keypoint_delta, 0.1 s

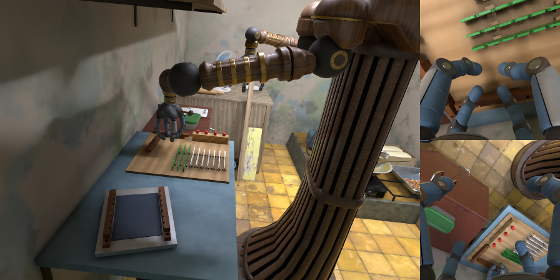R 240 368 1549, 0 100 0, -22 0 -97, 157, tips 0 -89 179, 89 0 179, 0 88 179, -88 0 179. L -155 580 1229, 1 100 -1, 41 -2 -91, 45, tips 0 32 179, 32 0 178, 0 -32 178, -32 0 178. Base. Camera 665, 4 43 90, 100 -8 0

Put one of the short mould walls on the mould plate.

R500500500501500504499500495t500500500i500500500m500500500r500500500 L495500564507501502488499502t500500500i500499500m500500500r500501500 B500500500
